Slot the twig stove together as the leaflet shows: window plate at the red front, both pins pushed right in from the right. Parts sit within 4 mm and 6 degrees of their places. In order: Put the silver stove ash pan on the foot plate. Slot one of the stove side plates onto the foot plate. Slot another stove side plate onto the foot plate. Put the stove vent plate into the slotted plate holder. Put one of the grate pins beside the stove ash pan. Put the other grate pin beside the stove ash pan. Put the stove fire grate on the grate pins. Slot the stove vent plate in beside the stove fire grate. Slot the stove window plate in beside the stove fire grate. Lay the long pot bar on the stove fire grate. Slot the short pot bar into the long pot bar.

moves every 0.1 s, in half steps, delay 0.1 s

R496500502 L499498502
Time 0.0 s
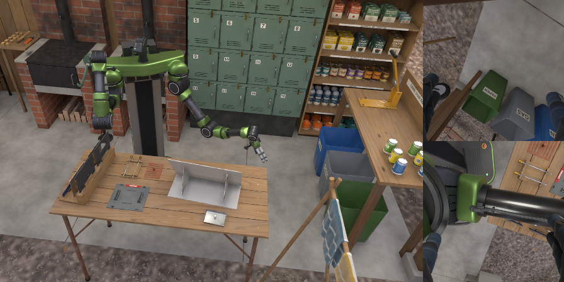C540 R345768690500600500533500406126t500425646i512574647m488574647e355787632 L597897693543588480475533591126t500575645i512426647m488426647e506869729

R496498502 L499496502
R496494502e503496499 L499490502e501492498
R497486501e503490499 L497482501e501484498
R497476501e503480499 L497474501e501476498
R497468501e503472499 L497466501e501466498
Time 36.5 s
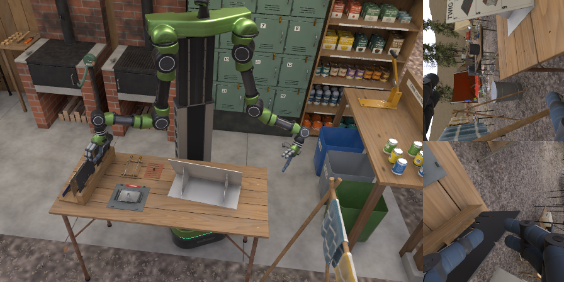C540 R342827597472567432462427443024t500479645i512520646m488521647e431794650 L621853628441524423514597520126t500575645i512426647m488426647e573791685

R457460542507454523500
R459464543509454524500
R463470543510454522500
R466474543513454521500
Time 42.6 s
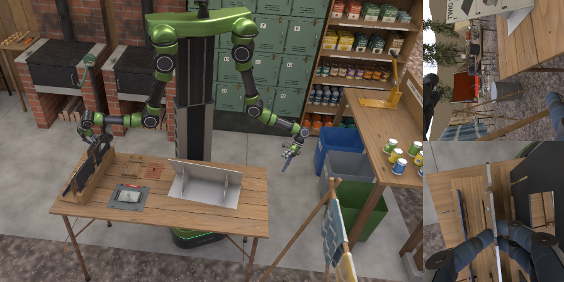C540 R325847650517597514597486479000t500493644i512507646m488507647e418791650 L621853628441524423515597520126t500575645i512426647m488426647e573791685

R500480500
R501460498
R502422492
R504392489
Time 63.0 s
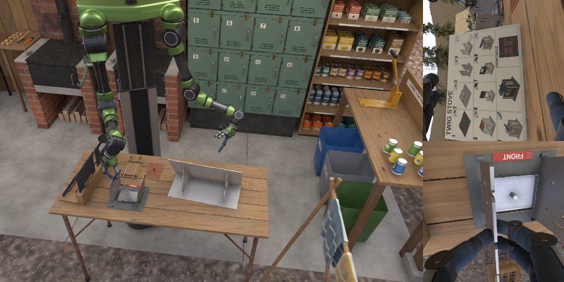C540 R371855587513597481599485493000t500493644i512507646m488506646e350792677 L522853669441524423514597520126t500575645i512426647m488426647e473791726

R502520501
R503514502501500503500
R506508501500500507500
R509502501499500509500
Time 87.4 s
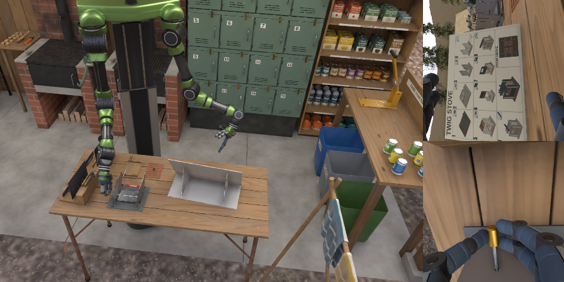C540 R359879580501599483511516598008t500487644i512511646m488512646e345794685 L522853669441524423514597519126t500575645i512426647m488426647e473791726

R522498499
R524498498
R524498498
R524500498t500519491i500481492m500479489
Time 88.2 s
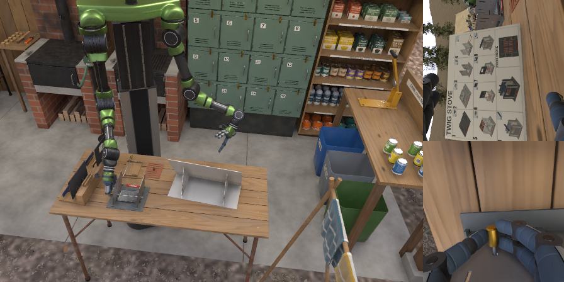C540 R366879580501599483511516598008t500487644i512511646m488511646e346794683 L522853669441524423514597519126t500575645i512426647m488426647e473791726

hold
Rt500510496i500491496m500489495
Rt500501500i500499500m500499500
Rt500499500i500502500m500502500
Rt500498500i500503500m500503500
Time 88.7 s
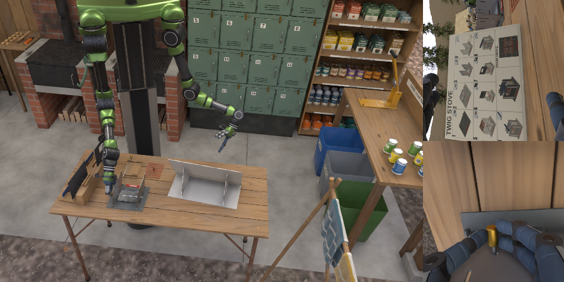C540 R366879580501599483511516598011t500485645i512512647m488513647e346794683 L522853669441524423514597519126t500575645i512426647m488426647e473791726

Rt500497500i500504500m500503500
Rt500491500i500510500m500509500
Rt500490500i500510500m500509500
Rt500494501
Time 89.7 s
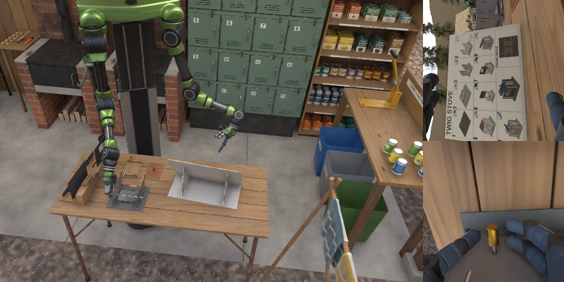C540 R366879580501599483511516598031t500476646i512524646m488523646e346794683 L522853669441524423514597519126t500575645i512426647m488426647e473791726

R470500508
R463500515
R469500526
R481502536
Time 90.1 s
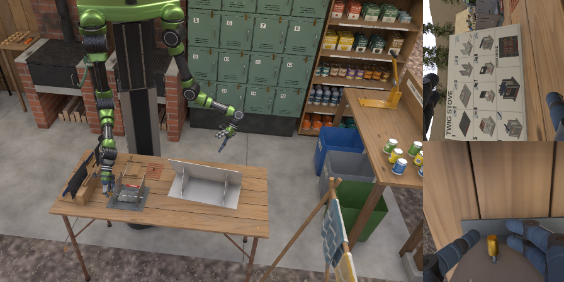C540 R362879581501599483511516598032t500475646i512524646m488523646e345794685 L522853669441524423514597519126t500575645i512426647m488426647e473791726

R498502536
R513502526
R521502515
R523500504
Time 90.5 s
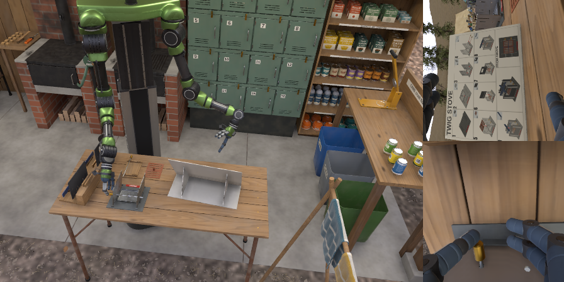C540 R361879586501599483511517598032t500475646i512524646m488523646e344794690 L521853669441524423514597519126t500575645i512426647m488426647e473791726

R518500501
R514500499
R509500501
hold
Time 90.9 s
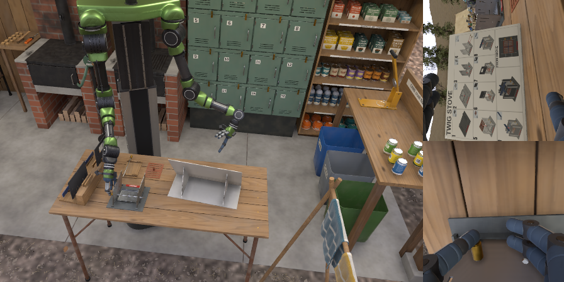C540 R364880586501599483511516598032t500475646i512524646m488523646e344794689 L522853669441524423514597520126t500575645i512426647m488426647e473791726

R496496502
R482492503t500501500
R475490511501508498500
R477488524505522496500
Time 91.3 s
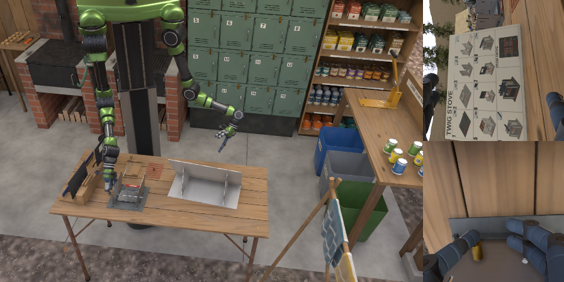C540 R363879586501599483511516598032t500475646i512524646m488523646e344794690 L521853669441524423514597519126t500575645i512426647m488426647e473791726

R485488542506536494500
R491486562507544492500
R496488581508548491500
R502488596508550491500
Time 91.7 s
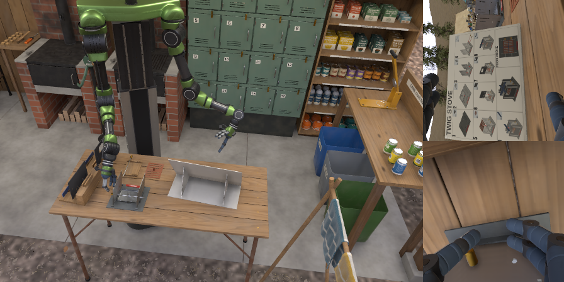C540 R361877592501599486529513595031t500475646i512524646m488523646e343795694 L522853669441524423514597519126t500575645i512426647m488426647e473791726

R504490607510552492500
R510492613510552492500
R514492615510552492500
R518494612510552492500
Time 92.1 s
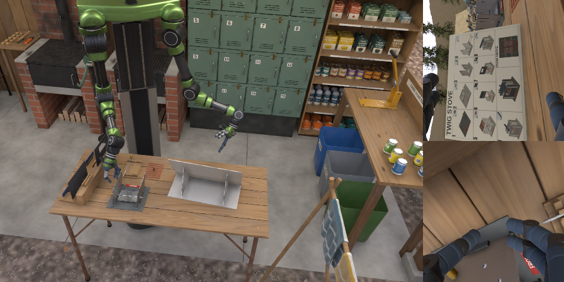C540 R363876611503599490557506582031t500475646i512524646m488523646e338794706 L522853669441524423514597519126t500575645i512426647m488426647e473791726

R520496612510552492500
R524498609508550491500
R527498608509550489500
R530498608511550490500
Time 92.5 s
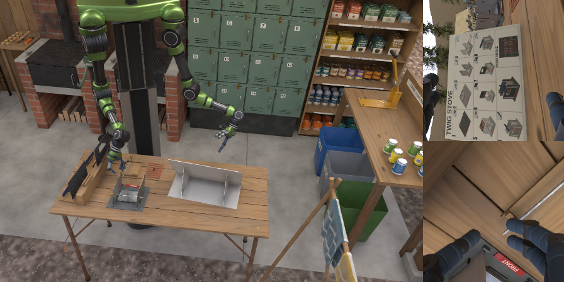C540 R366875626505600493575501566031t500475646i512524646m488523646e334793710 L522853669441524423514597519126t500575645i512426647m488426647e473791726

R531498606511552490500
R531500606511552490500
R528500607511552490500
R527502608511550490500
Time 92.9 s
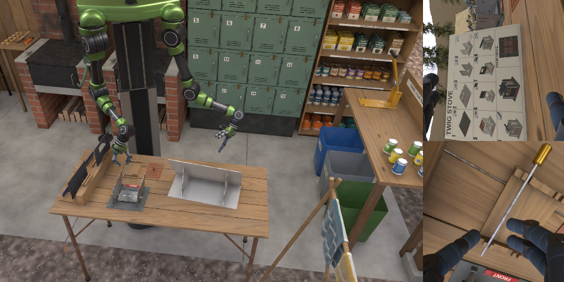C540 R372875644510599496591493540031t500475646i512524646m488523646e326791713 L522853669441524423514597519126t500575645i512426647m488426647e474791726

R523502606511550490500
R521504603511550490500
R515508592511550490500
R512514579511550490500
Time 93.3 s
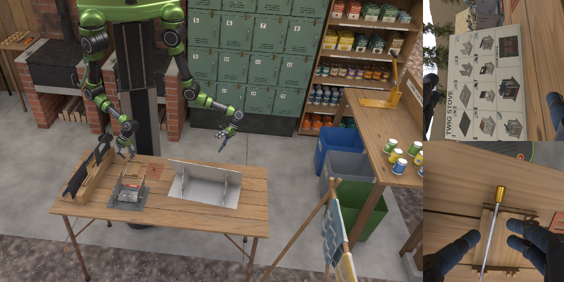C540 R375876658513599497598488517031t500475646i512524646m488523646e321790712 L522853669441524423514597519126t500575645i512426647m488426647e474791726

R507516560510544492500
R505514540509536493500
R501510522507524495500
R500506512
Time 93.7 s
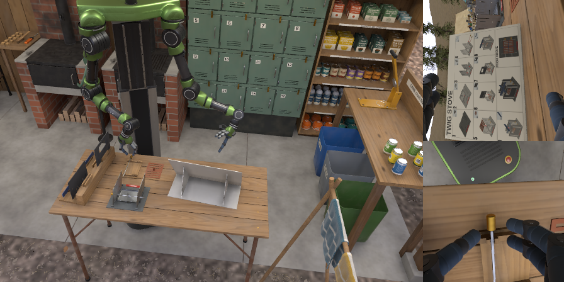C540 R377878667516599497598484494031t500475646i512524646m488523646e317789711 L522853669441524423514597519126t500575645i512426647m488426647e474791726

hold
hold
hold
R498508499t500504500i500496500m500496500
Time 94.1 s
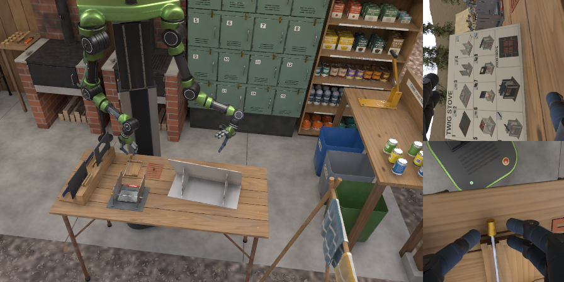C540 R377878668517599499598483490031t500475646i512524646m488523646e318789712 L522853669441524423514597519126t500575645i512426647m488426647e474791726

R498518499498498499500t500505500i500495500m500495500
R498528496t500505500
R498532496t500505500i500495500m500495500
R498532496t500505500i500495500m500495500
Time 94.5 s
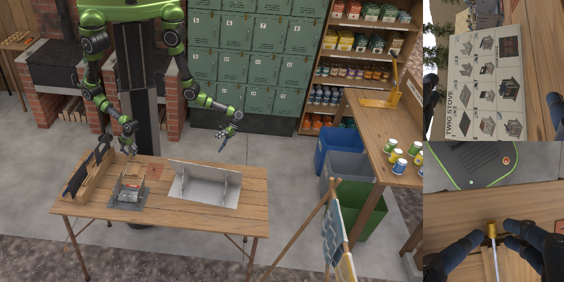C540 R377881668517598498598482491022t500480646i512520646m488519646e318790711 L522853669441524423514597519126t500575645i512426647m488426647e474791726

R498528499t500505500m500495500
Rt500505500i500495500m500495500
Rt500505500i500495500m500495500
Rt500505500m500499500
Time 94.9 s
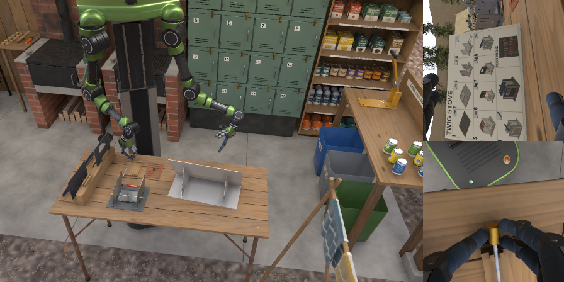C540 R377885667517598498598482491011t500486646i512514647m488514647e320790710 L522853669441524423514597519126t500575645i512426647m488426647e474791726

Rt500502499i500499499m500499499
Rt500510495i500493497m500492497
R497498501t500519490i500485493m500484493
R497488501t500524486i500480491m500479491
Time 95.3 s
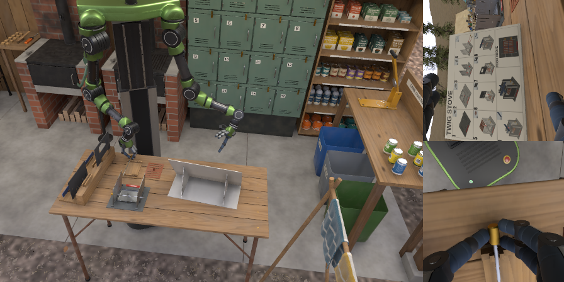C540 R377885667518598498598482491009t500488645i512514646m488514646e320790710 L522853669441524423514597519126t500575645i512426647m488426647e474791726

R497474501t500523488
R499462502t500522488
R499458502t500521489
R499468502
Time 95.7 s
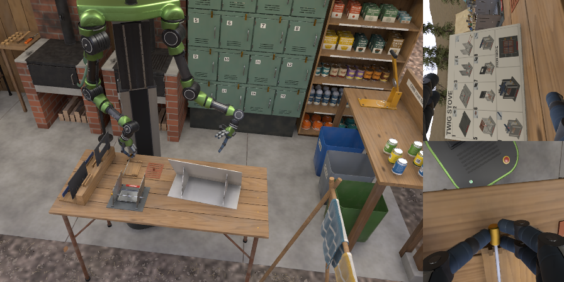C540 R377882667518598498598482491008t500489644i512514646m488514646e319790711 L522853669441524423514597519126t500575645i512426647m488426647e474791726

hold
hold
hold
R497498501
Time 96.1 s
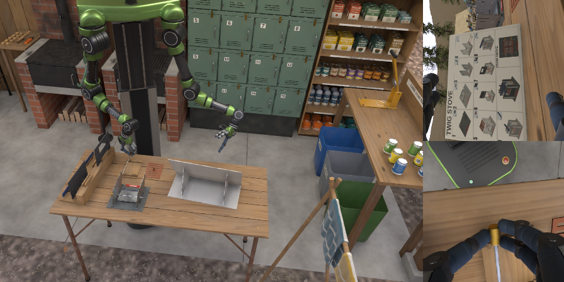C540 R377879667518598498598482491008t500489644i512514646m488514646e318790712 L522853669441524423514597519126t500575645i512426647m488426647e474791726

hold
R498496499500498500500
R501488494502494501500
R504478486501488503500
R507464472503478506500
R507452456504468509500
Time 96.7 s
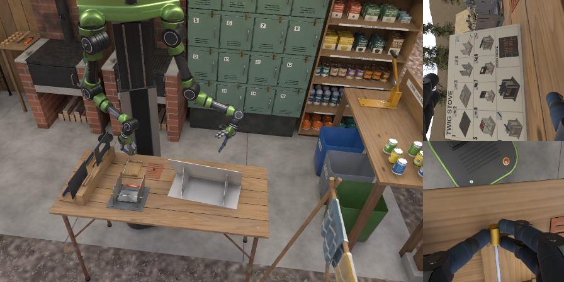C540 R377877666517599499598483493008t500489644i512514646m488514646e318790712 L522853669441524423514597519126t500575645i512426647m488426647e474791726

R506438439506458513500
R498428425506454513500
R485416415507452516500
R470406408507454516500
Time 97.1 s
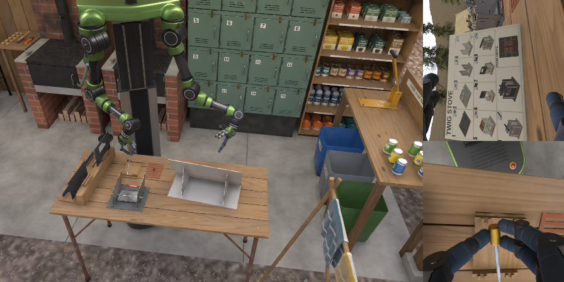C540 R378869658511599505599488512008t500489644i512514646m488514646e324791710 L522853669441524423514597519126t500575645i512426647m488426647e474791726

R457400407507454516500
R445398408506456513500
R436400411506458513500
R428402414505458512500
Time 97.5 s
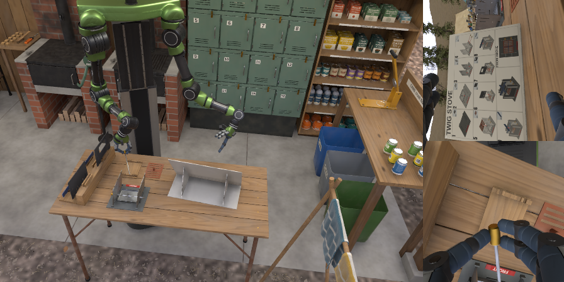C540 R373854644502599511593494535008t500489644i512514646m488514646e331793708 L522853669441524423514597519126t500575645i512426647m488426647e474791726

R420406416504458514500
R411410418505458515500t500520490i500480491m500479490
R405416417505458515500
R400424418505456515500
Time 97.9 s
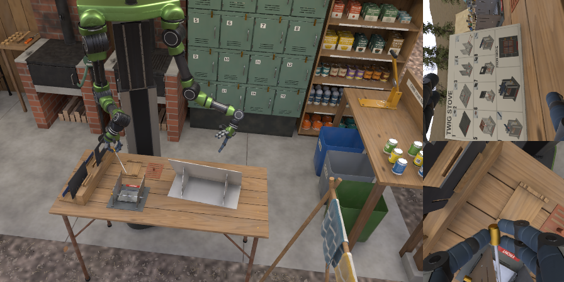C540 R362840631494599514584498555008t500489644i512514646m488513646e336794706 L522853669441524423514597519126t500575645i512426647m488426647e473791726

R398438417505454515500
R397454419505452515500
R402476422507450516500
R411498427507450516500
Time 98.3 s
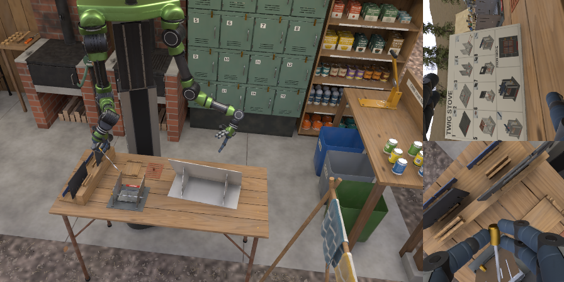C540 R346829618483597515569501573008t500489644i512513646m488513646e340794702 L522853669441524423514597519126t500575645i512426647m488426647e473791726

R424526432507450516500
R437550438505450515500
R453576445506450513500
R467596450506450513500
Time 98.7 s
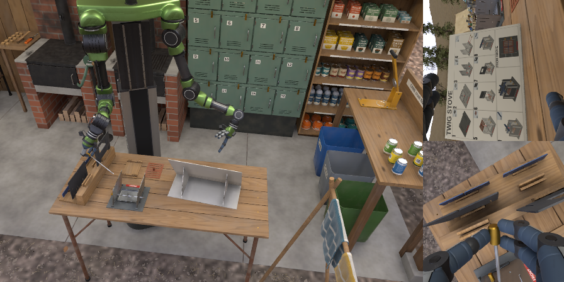C540 R333831607471595513547502588008t500489644i512513646m488513646e342794698 L522853669441524423514597519126t500575645i512426647m488426647e473791726

R481614461506452513500
R492622470505454512500
R499610481504462509500
R502586492503472506500
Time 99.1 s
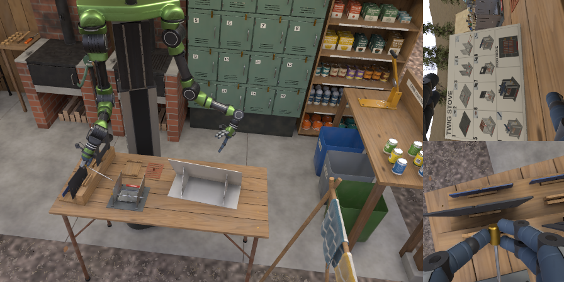C540 R329846599461592509523501597008t500489644i512513646m488513646e342794697 L522853669441524423514597520126t500575645i512426647m488426647e473791726

R502554497501482503500
hold
hold
hold
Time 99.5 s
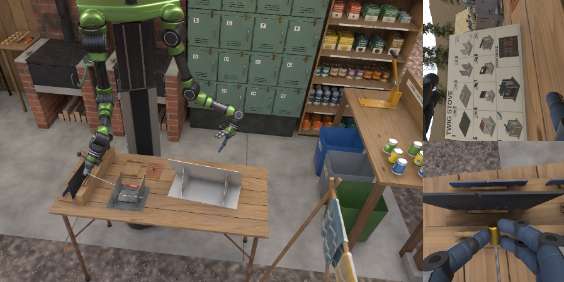C540 R329857598458591505511500599008t500489644i512513646m488513646e342794697 L522853669441524423514597520126t500575645i512426647m488426647e473791726

hold
hold
R503500502
R509504501499500497500
R513506501
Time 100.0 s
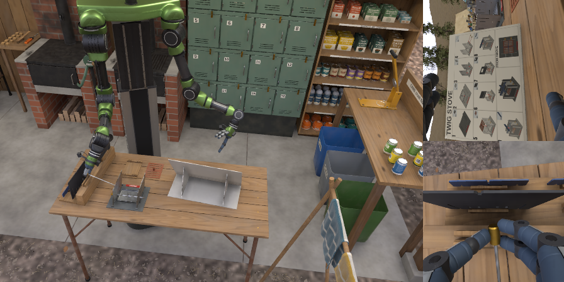C540 R329858598458591504510500599008t500489644i512513646m488513646e342794698 L522853669441524423514597520126t500575645i512426647m488426647e473791726

R519508499
R521508500
R523510500501500498500
R528514500
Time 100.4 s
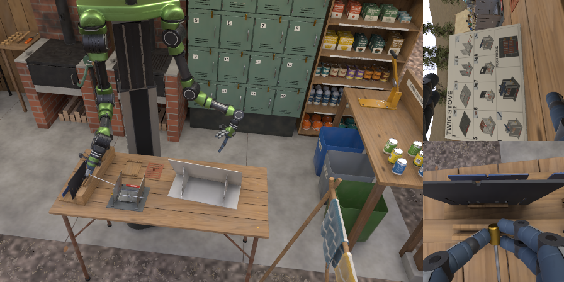C540 R332859598459591504510500599008t500489644i512513646m488513646e342794697 L522853669441524423514597519126t500575645i512426647m488426647e473791726

R536516498
R541520497499500497500
R544524496t500519491i500480490m500478489
R540528495499500490500
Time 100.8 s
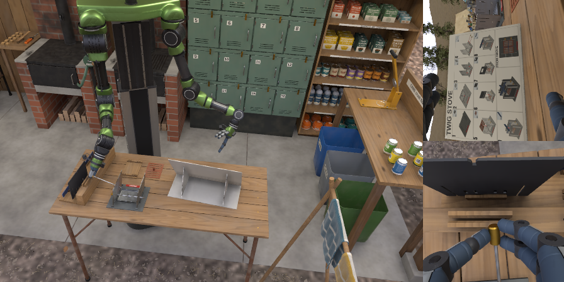C540 R337861597459591505510500599008t500489644i512513646m488513646e343795695 L522853669441524423514597520126t500575645i512426647m488426647e473791726

R532532498499500486500
R524532498498500480500
R521532500498500480500
R521530500496500479500
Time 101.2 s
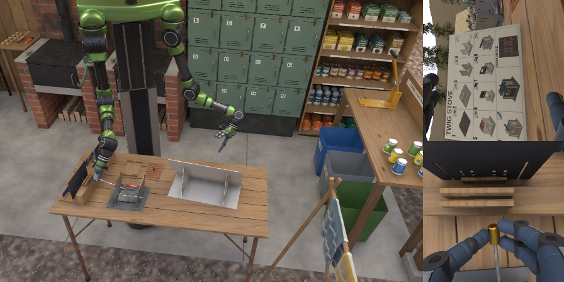C540 R343866597464593504510499599008t500488645i512513646m488513646e343795693 L522853669441524423514597520126t500575645i512426647m488426647e473791726

R521530500498500480500
R523528500499500478500
R524526498499500478500
R524524498497500477500
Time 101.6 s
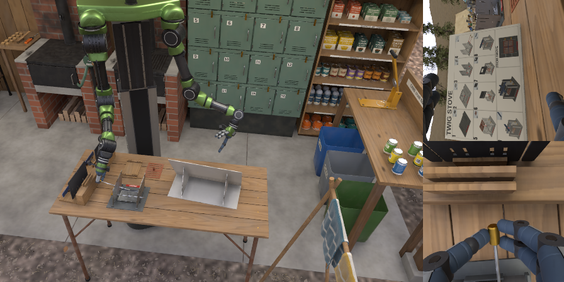C540 R347871596475597503510500599008t500488645i512513646m488513646e343795693 L522853669441524423514597519126t500575645i512426647m488426647e473791726

R524524498497500477500
R526522499496500479500
R527520497498500480500
R529518498498500480500
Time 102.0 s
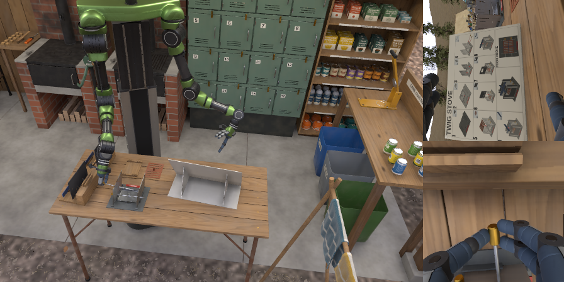C540 R352875596487599502510500599008t500488645i512513646m488513646e343795693 L522853669441524423514597520126t500575645i512426647m488426647e473791726

R529516498499500478500
R530512497498500480500
R529510498498500483500
R522506499498500487500
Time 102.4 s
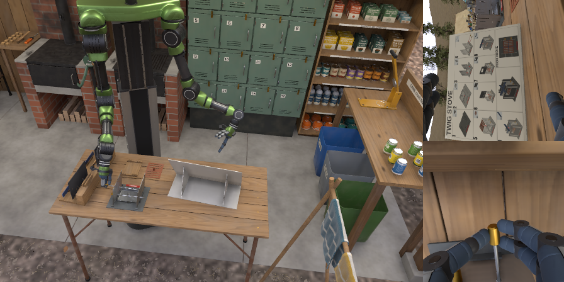C540 R356878595496600501510499599008t500488645i512513646m488513646e343794693 L522853669441524423514597519126t500575645i512426647m488426647e473791726

hold
hold
hold
hold
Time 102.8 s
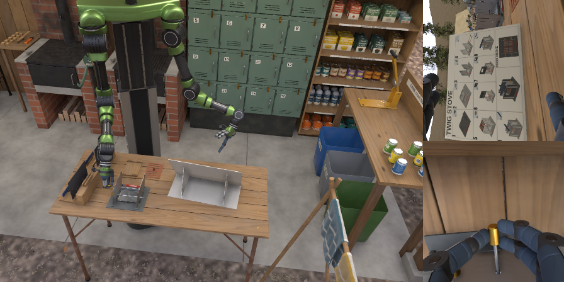C540 R359879595502600500510500599008t500488645i512513646m488513646e343794692 L522853669441524423514597519126t500575645i512426647m488426647e473791726

R502498501
R506498501
R512498500
R516498500
R519498499
